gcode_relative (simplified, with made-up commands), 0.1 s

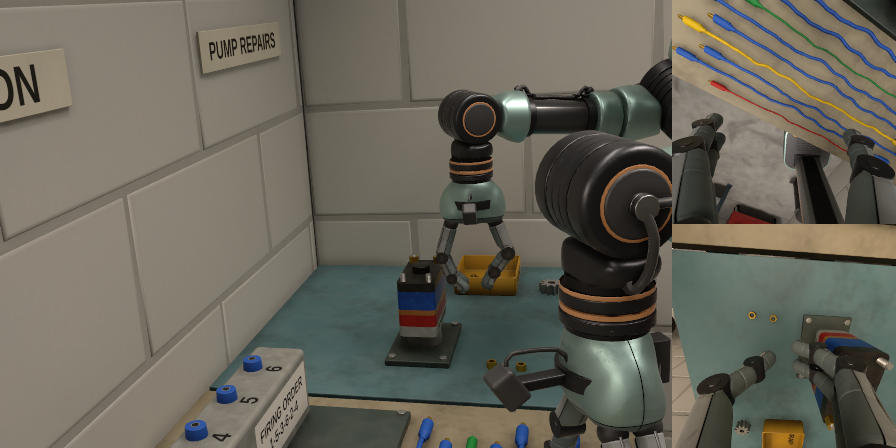R 425 -364 126, 0 0 -100, 94 -33 0, 17, tips 0 -17 145, 12 16 147, -12 16 146. L 545 237 162, 0 0 -100, 0 -100 0, 126, tips 0 75 145, 12 -74 147, -12 -74 147. Base. Camera 789 687 521, -15 -95 -26, -98 18 -8

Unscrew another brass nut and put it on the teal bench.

T1 G91 G1 X2.6 Y-6.0 Z9.3 A0.0 B0.0 C-11.7 S16.6
